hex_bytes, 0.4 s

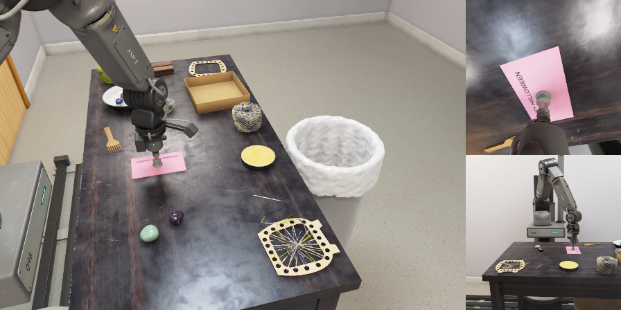R -188 593 699, 0 100 0, 17 0 -98, 0. Base. Camera 596, 0 63 78, 100 1 0

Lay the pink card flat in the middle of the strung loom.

7F98035B8800800800FFF800800800
